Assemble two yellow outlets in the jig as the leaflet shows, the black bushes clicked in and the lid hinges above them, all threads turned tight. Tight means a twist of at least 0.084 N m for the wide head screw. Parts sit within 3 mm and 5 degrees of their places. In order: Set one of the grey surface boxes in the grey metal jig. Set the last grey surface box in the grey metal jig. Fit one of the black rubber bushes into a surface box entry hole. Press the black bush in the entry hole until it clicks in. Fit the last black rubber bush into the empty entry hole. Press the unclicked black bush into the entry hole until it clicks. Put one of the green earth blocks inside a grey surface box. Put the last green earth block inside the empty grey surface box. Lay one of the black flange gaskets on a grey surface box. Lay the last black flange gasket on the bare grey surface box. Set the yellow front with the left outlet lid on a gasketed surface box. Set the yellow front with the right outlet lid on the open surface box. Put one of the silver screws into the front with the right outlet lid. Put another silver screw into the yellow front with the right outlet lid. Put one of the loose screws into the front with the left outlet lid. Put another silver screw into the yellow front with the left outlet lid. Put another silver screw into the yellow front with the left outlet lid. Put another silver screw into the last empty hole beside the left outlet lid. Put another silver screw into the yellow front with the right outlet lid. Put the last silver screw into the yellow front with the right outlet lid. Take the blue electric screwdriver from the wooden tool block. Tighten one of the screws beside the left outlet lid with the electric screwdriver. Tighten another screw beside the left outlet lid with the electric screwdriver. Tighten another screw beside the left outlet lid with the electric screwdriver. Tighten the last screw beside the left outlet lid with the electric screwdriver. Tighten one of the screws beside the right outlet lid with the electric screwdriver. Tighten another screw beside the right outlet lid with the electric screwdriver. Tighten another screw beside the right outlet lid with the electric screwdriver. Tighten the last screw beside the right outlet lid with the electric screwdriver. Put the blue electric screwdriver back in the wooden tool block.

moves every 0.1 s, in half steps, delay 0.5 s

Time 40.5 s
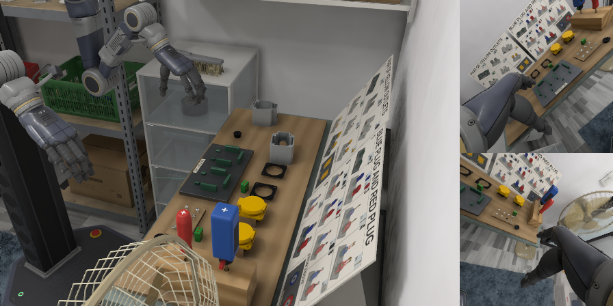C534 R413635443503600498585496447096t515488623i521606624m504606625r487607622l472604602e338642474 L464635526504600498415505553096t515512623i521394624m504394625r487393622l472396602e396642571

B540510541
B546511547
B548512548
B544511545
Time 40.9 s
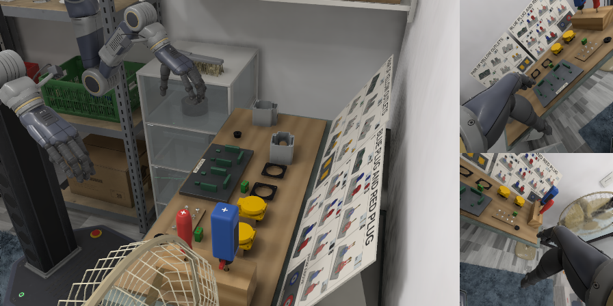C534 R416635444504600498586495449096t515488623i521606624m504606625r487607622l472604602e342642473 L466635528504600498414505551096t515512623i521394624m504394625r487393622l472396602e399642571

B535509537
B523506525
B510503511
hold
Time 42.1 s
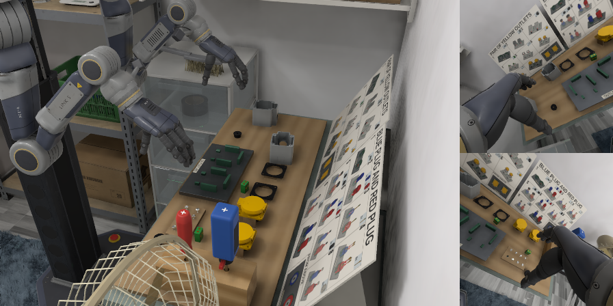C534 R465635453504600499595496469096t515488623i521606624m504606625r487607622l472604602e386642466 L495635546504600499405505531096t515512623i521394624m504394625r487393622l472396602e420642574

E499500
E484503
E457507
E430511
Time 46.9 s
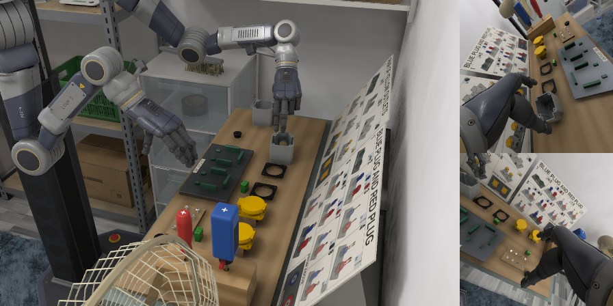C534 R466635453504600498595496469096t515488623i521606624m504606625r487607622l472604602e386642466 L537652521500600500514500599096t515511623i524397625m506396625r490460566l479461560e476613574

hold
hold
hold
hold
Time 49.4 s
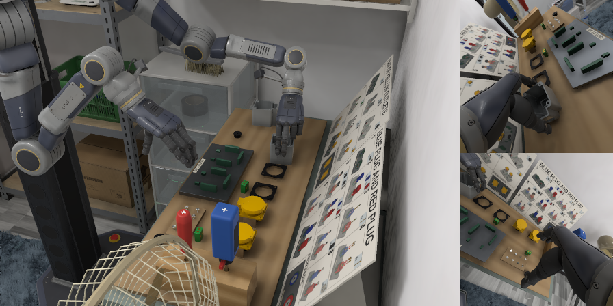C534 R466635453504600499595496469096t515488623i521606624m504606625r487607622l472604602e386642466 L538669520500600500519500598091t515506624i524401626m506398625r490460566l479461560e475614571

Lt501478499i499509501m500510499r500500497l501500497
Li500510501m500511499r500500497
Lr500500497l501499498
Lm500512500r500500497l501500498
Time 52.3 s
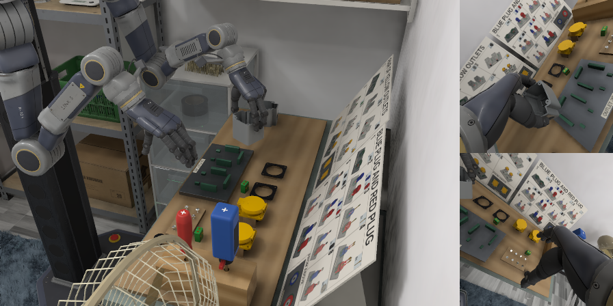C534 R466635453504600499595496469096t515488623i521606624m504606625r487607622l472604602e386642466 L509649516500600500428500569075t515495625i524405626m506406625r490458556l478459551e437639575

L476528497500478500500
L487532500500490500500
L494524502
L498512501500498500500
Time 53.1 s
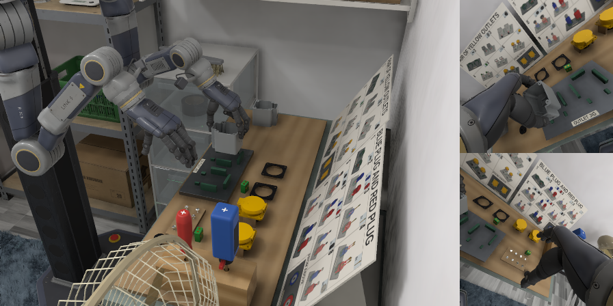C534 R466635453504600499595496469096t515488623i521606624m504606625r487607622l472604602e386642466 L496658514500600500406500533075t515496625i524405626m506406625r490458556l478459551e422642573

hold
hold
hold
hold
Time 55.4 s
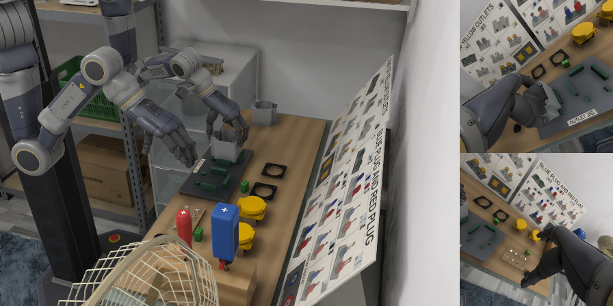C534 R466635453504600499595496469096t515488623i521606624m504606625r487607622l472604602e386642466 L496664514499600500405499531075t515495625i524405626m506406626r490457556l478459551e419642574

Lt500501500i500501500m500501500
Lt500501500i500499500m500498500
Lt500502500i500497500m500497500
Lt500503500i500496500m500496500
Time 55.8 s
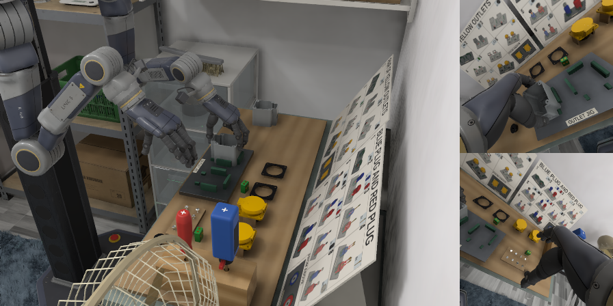C534 R466635453504600499595496469096t515488623i521606624m504606625r487607622l472604602e386642466 L496666514499600500405499531078t515498625i524404626m506405626r490457556l478459551e418642574

Lt500510500i500495499m500494500r500501502l500501501
Li500494498r500503503l500501504
Li500494498r500502506l500501503
Li500494498r500501504l501501505
Lt500501500i500496499r500500503l501501504
Li500501501r500500502l501501504
Li500504502r500500502l500500502
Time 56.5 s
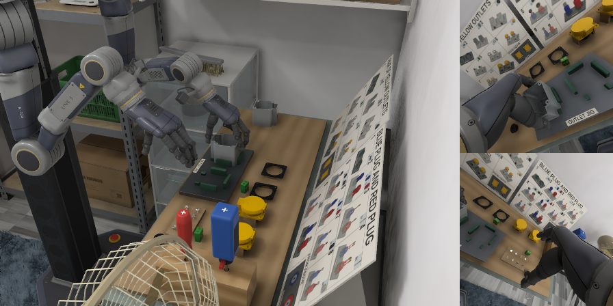C534 R466635453504600499595496469096t515488623i521606624m504606625r487607622l472604602e386642466 L496666514499600500405499531094t515507625i524398626m506399626r490459558l478459553e418642574

Lr500500502
L498490501t500495500i500504501m500504500r500500503l500500501
L498468501i500506500
L500446500t500497500i500504500m500499500
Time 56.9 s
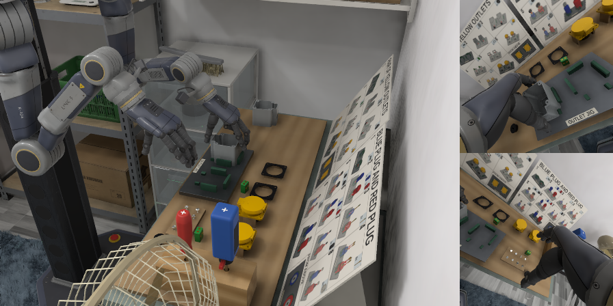C534 R466635453504600499595496469096t515488623i521606624m504606625r487607622l472604602e386642466 L496666514499600500405499531096t515509624i524394624m506398626r490460563l479461558e418642574

L500430500t500489502i500506501m500505500r500500499l500500499
L503432510500494500500t499500500i500501500m500502500r499500500l501500500
L510448524500482500500
L517470536500472500500t500505499r500500501l500500501
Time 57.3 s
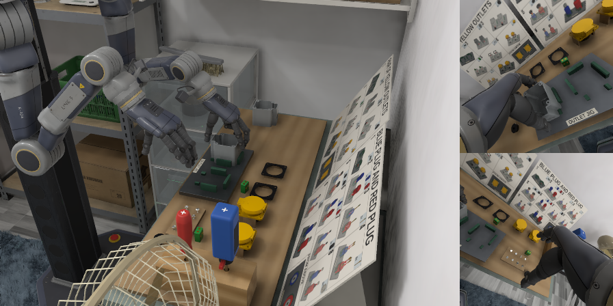C534 R466635453504600499595496469096t515488623i521606624m504606625r487607622l472604602e386642466 L496663514499600500405499531089t515504625i524400626m506401626r490460566l479461560e420642573

L522488544500466500500i500499500
L522498545500464500500
L523502547500464500500
L523502547500464500500
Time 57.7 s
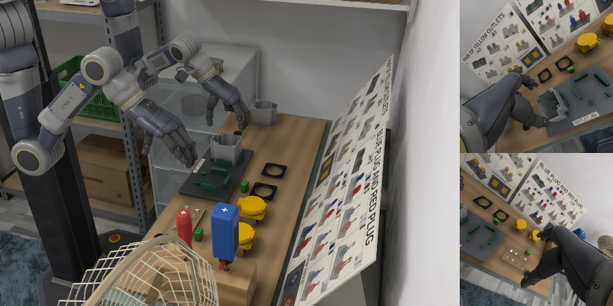C534 R466635453504600499595496469096t515488623i521606624m504606625r487607622l472604602e386642466 L497649517499600500403499525083t515501625i524404626m506403626r490460566l479461559e429641572

L524502545500464500500e520494504
L524502545502466499500e523494506
L523502547502464499500
L522502545499464498500
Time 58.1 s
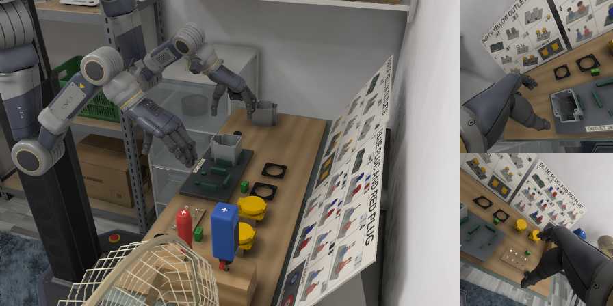C534 R466635453504600499595496469096t515488623i521606624m504606625r487607622l472604602e386642466 L503647526499600500400499499086t515504625i524403626m506403626r490460566l479461560e431641572

L522502545499464498500
L522502545502464499500
L522500545502466499500
L522500545500466500500
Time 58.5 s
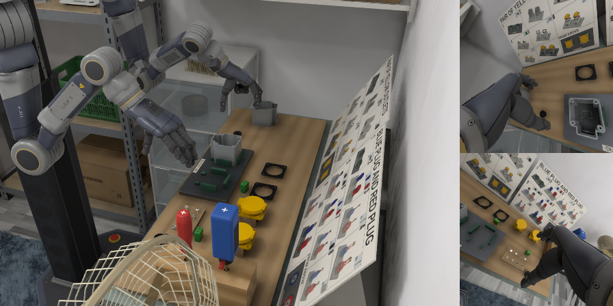C534 R466635453504600499595496469096t515488623i521606624m504606625r487607622l472604602e386642466 L509647538499600500405499468086t515504625i524403626m506403626r490460566l479461560e434640573

L523502547500464500500
L523504547500464500500
L522506545500464500500
L522506545502464499500
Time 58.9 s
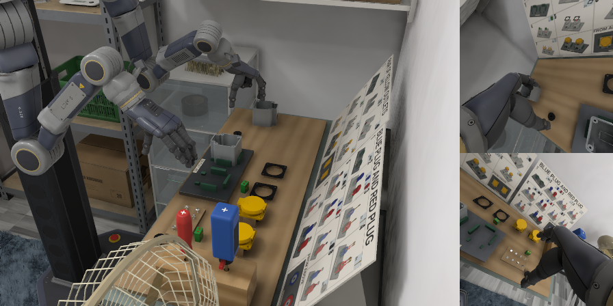C534 R466635453504600499595496469096t515488623i521606624m504606625r487607622l472604602e386642466 L514647547500600500416500446086t515504625i524403626m506403626r490460566l479461560e438639572

L524508545502464499500
L522512545500464500500
L522514545499466498500
L522518544501466498500
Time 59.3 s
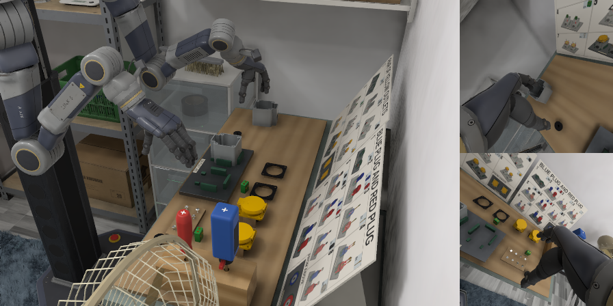C534 R466635453504600499595496469096t515488623i521606624m504606625r487607622l472604602e386642466 L519648557500600499434499425086t515504625i524403626m506403626r490460566l479461560e443637572

L521524542502466499500
L516530531500476500500
L507534517500488500500
L502528506
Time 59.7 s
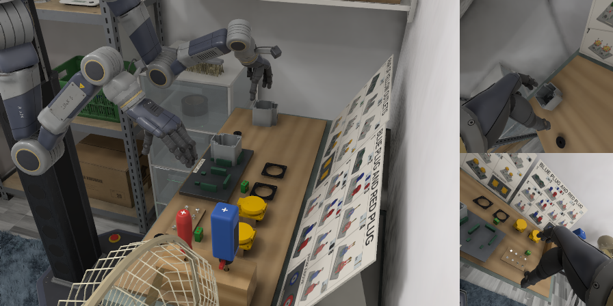C534 R466635453504600499595496469096t515488623i521606624m504606625r487607622l472604602e386642466 L525650567500600500457500410086t515504625i524403626m506403626r490460566l479461560e449635572

L498516501
L498508499
hold
hold
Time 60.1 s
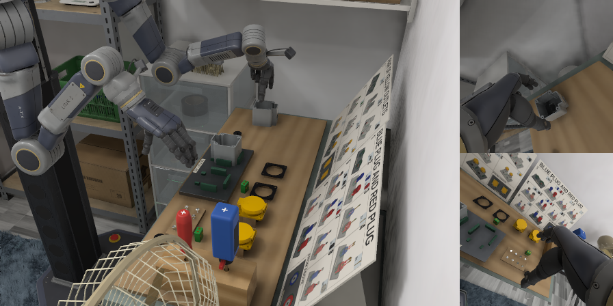C534 R466635453504600499595496469096t515488623i521606624m504606625r487607622l472604602e385642466 L529656574500600500474500403086t515504625i524403626m506403626r490460566l479461560e451633571

hold
L496516501
L496532501
L496538501
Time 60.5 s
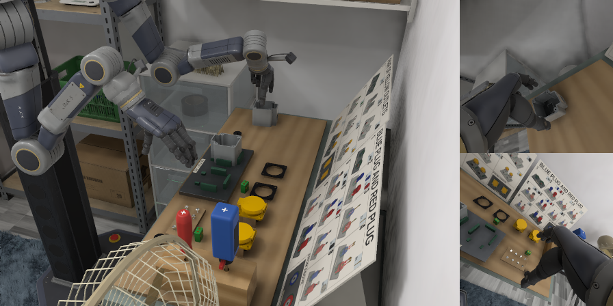C534 R466635453504600499595496469096t515488623i521606624m504606625r487607622l472604602e385642466 L529658574500600500474500403086t515504625i524403626m506403626r490460566l479461560e451634571

L498536501500498500500
L498534501e498502507
L496530501
L498518501
L498506501
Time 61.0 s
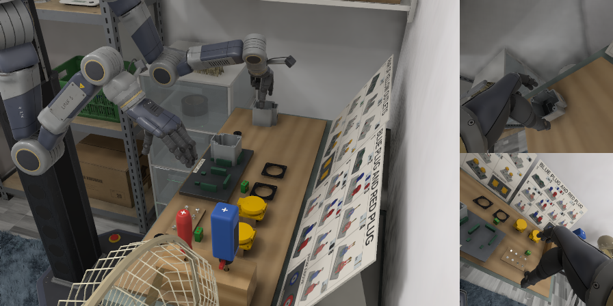C534 R466635453504600499595496469096t515488623i521606624m504606625r487607622l472604602e386642466 L529663574500600500474500403086t515504625i524403626m506403626r490460566l479461560e449635571

hold
hold
Lt500492500i500507500m500508500
Lt500489500i500511500m500511500
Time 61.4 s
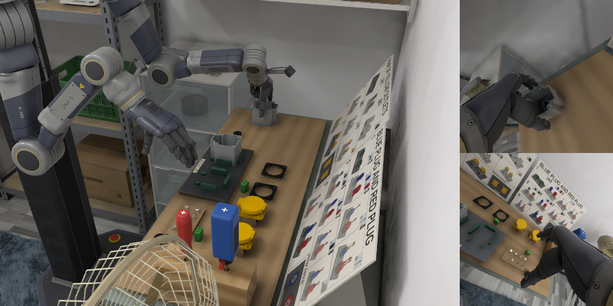C534 R466635453504600499595496469096t515488623i521606624m504606625r487607622l472604602e386642466 L528670574500600500475500403086t515504625i524403626m506403626r490460566l479461560e448635572

Lt500489500i500510500m500511500
Lt500490500i500510500m501511500
Lt500498500i500500499m500502500r500500499l500500499
Lt500490500i500502500m500504499r500500498l500500498
Lt501481499i499506500m500507498r500500497l501500497
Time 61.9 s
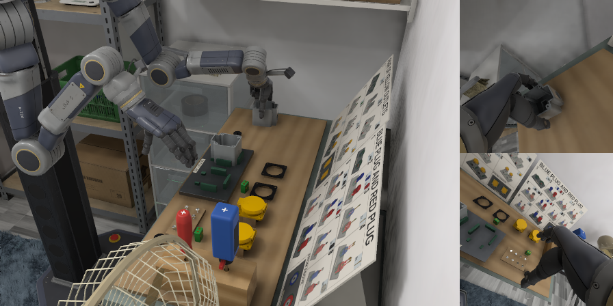C534 R466635453504600499595496469096t515488623i521606624m504606625r487607622l472604602e386642466 L528670574500600500475500403072t515497625i524410626m506410626r490460566l479461560e448635572

Lt501479498i499509500m500510498r500500497
Lt501479497i499511499m500512497r500500497l501499497
Lt501479497i499512499m500513498r500500497
Lr500500497l500500498
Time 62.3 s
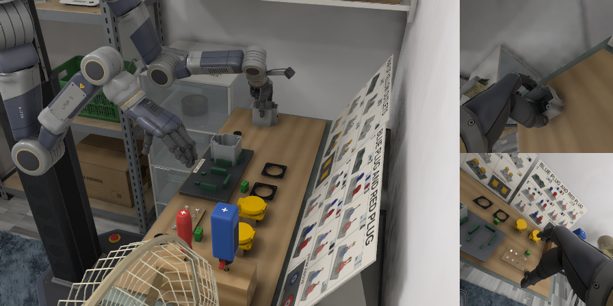C534 R466635453504600499595496469096t515488623i521606624m504606625r487607622l472604602e386642466 L528670574500600500475500403062t515492625i524414625m506414626r490460565l478461559e448635572

Lt501478497r500500497l500500498
hold
L498488501r500499497l500499498
L498466499
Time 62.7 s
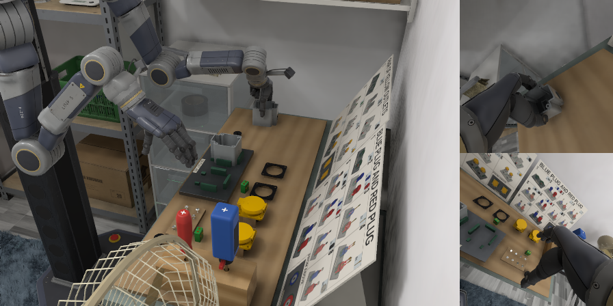C534 R466635453504600499595496469096t515488623i521606624m504606625r487607622l472604602e386642466 L528670574500600500475500403061t515491624i524415625m506415625r490460562l479460556e448635572

L495456491500508500500
L489458478498522501500r499499499l500499498
L484464469498532501500
L481468466500536500500
L481470466500538500500i500510500r500499499
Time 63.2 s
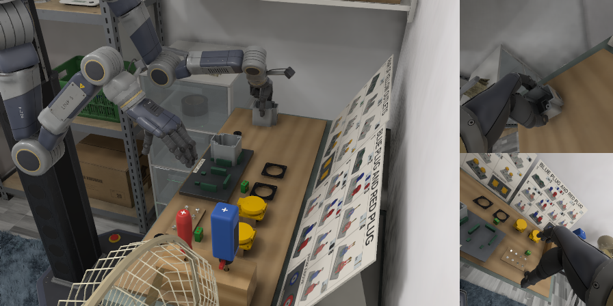C534 R466635453504600499595496469096t515488623i521606624m504606625r487607622l472604602e386642466 L528668574500600500475500403061t515491624i524415625m506416625r490459558l479459553e449635572

L483470464500538500500
L483472464500538500500
L483474464500538500500
L483476464499536498500
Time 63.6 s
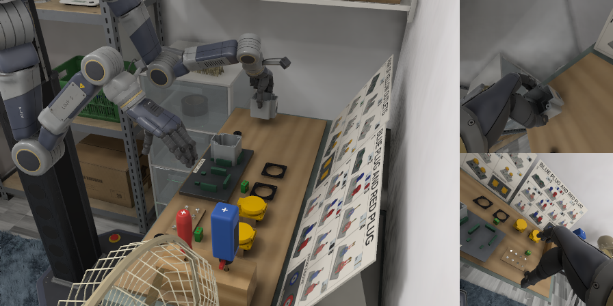C534 R466635453504600499595496469096t515488623i521606624m504606625r487607622l472604602e386642466 L526658568500600500455500411061t515491624i524415625m506416625r490458557l478458551e446636573

L483478464500536500500
L483480464500538500500
L481484466498538501500
L481488466498536501500
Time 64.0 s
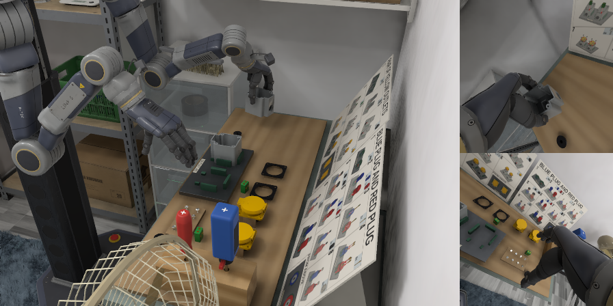C534 R466635453504600499595496469096t515488623i521606624m504606625r487607622l472604602e386642466 L522652561500600500433500425061t516491624i524415626m507415625r490458556l478458551e442638573

L483490465500538500500
L483492464500538500500
L483494464500536500500
L481496464500536500500
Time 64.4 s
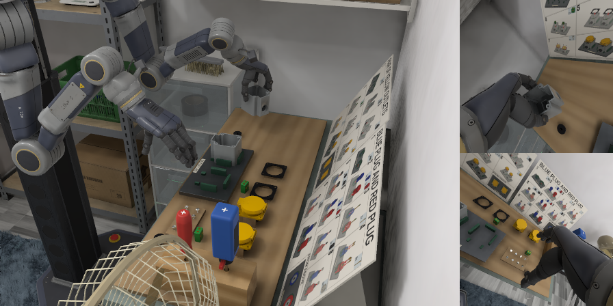C534 R466635453504600499595496469096t515488623i521606624m504606625r487607622l472604602e386642466 L519647553500600500415500448061t516491624i524415626m507415625r490458556l478458551e439639573

L481498466498538501500
L483498465498538501500
L483500465499536498500
L483500464499536498500
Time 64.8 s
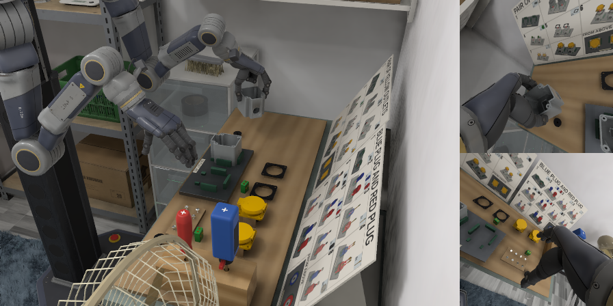C534 R466635453504600499595496469096t515488623i521606624m504606625r487607622l472604602e386642466 L515644545500600500403500474061t516491624i524415626m507415625r490458556l478458551e436640573

L483500464500538500500
L481502466500538500500e509496508
L481502466498536501500
L483502465498536501500
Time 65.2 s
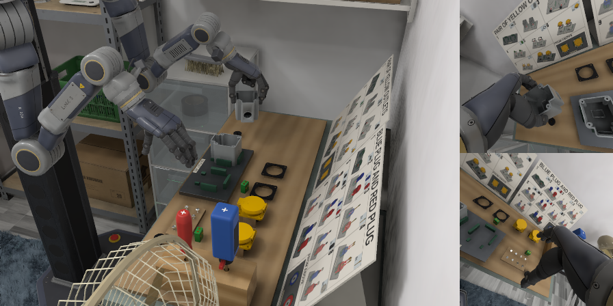C534 R466635453504600499595496469096t515488623i521606624m504606625r487607622l472604602e386642466 L512644537499600500400499503061t516491624i524415626m507415625r490458556l478458551e434640574

L483502464500538500500
L483500464500538500500
L481500466500536500500
L481502466500536500500
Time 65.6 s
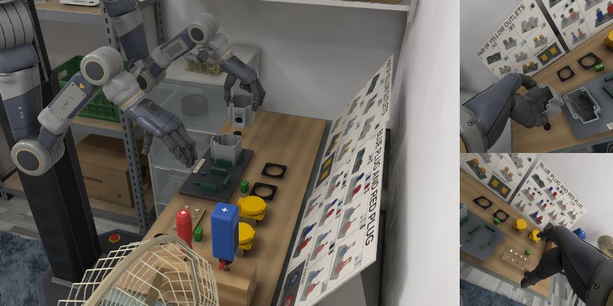C534 R466635453504600499595496469096t515488623i521606624m504606625r487607622l472604602e386642466 L508644529500600500405500531061t516491624i524415626m507415625r490458556l478458551e434640575

L481502464498538501500
L483500464498538501500
L483500465500538500500
L481502466500538500500
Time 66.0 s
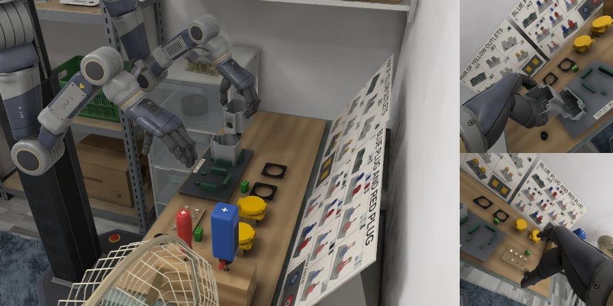C534 R466635453504600499595496469096t515488623i521606624m504606625r487607622l472604602e386642466 L504644520500600501420499560061t516491624i524415626m507415625r490458556l478458551e436640575

L481502464500536500500
L483500464498536501500
L483500465498536501500
L483500465500536500500
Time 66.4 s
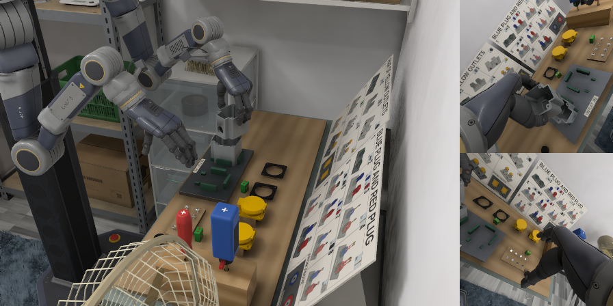C534 R466635453504600499595496469096t515488623i521606624m504606625r487607622l472604602e386642466 L500644511500600501441499581061t516491624i524415626m507415625r490458556l478458551e440638575

L481502464500538500500
L481502466500538500500
L483500465498536501500
L483500465498536501500
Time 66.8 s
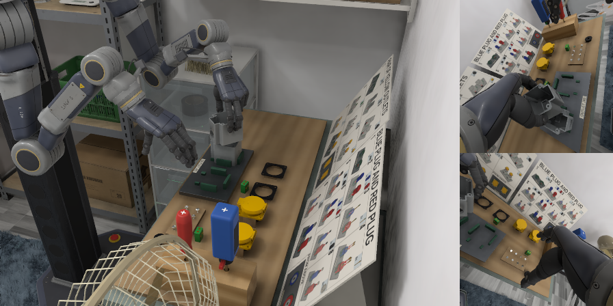C534 R466635453504600499595496469096t515488623i521606624m504606625r487607622l472604602e386642466 L497644504500600500463499593061t516491624i524415626m507415625r490458556l478458551e446636574

L481502464500538500500
L481504464500538500500
L483510465500536500500
L485528473500530500500
